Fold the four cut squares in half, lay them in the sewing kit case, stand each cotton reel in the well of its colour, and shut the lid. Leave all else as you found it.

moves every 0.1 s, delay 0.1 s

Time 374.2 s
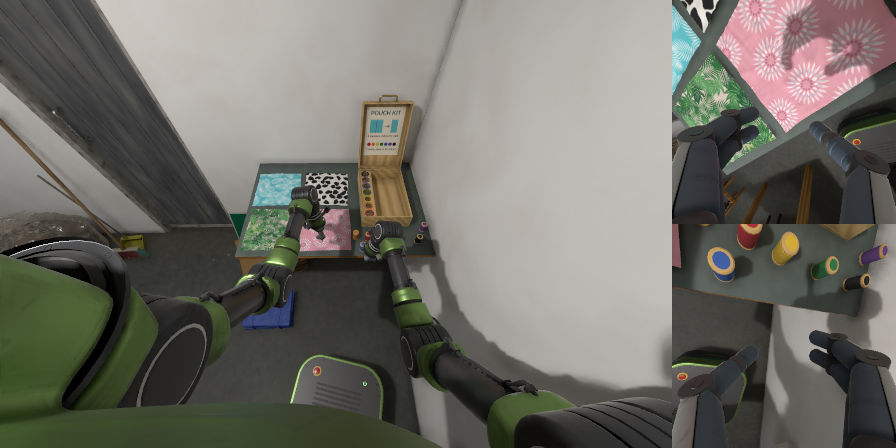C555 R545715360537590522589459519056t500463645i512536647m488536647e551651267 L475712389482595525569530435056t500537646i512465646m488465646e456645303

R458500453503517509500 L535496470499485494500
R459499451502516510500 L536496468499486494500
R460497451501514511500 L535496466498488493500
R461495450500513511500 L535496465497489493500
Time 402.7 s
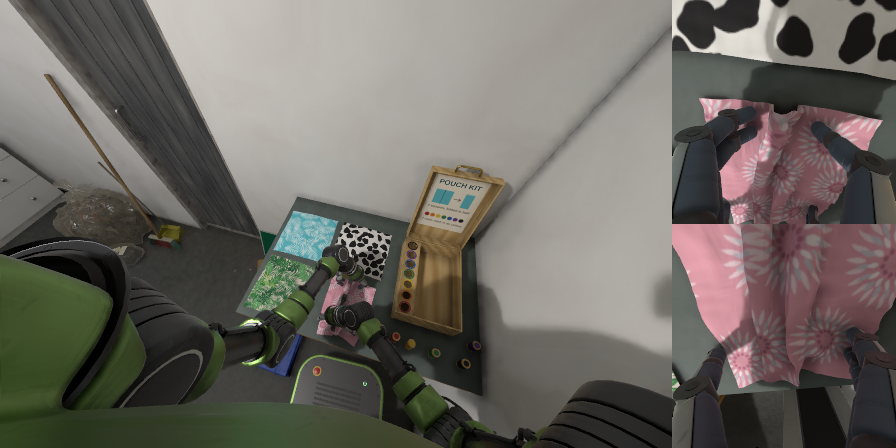C555 R500740300501600500595499470126t500425645i512574646m488574646e559658225 L515740341499600500595501470060t500539645i512462646m488463646e458656275

Lt500501500m500499501
hold
Lt500500501i500501500m500501500
Lt500495501i500505500m500505500
L499500499
Lt500495500i500505500m500505500
Rt500499500 Lt500495500i500505500m500505500
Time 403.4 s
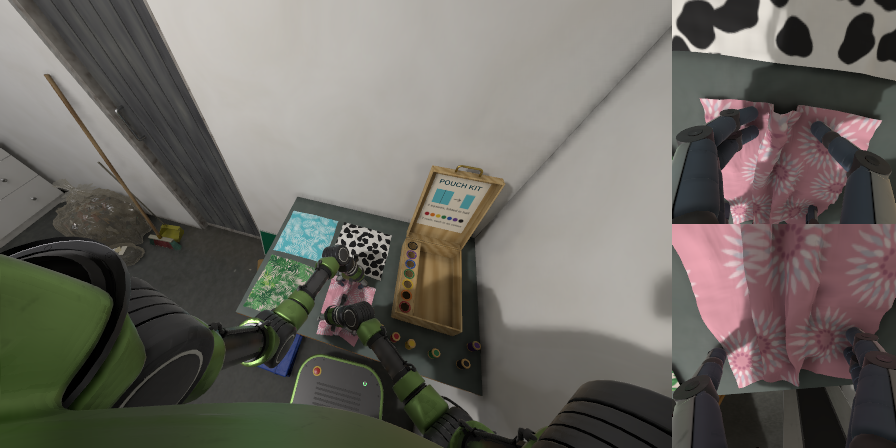C555 R500740300501600500595499470126t500425645i512574646m488574646e559658225 L515740341499600500595501470056t500538646i512465646m488466647e458656275

L498501499t500495500i500505500m500505500
Lt500495500i500505500m500505500
Lt500495500i500505500m500505500
Rt500501500 Lt500495500i500505500m500505500
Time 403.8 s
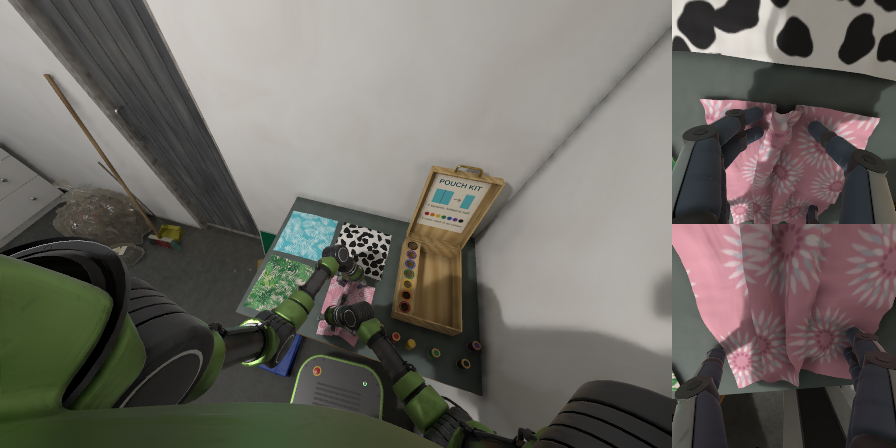C555 R500740300501600500595499470126t500424645i512574646m488574646e559658225 L515740341500600500595500470048t500535646i512470647m488471647e458656275

Lt500495500i500505500m500505500
Lt500495500i500505500m500505500
Lt500498500i500505500m500505500
Lt500499500i500505500m500505500
